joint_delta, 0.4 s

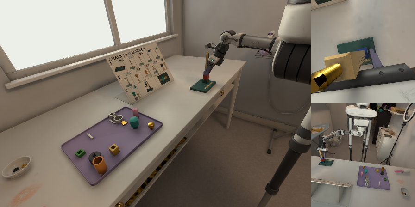R joints 117 79 -85 98 -97 71 -8, 535 -503 90, 42 -9 -90, -20 -98 0, 38. Torso joints 625. Base. Camera 368 419 436, 46 -72 -52, -87 -47 -11

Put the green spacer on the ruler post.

R508462567519477574495500 T501 B500500500
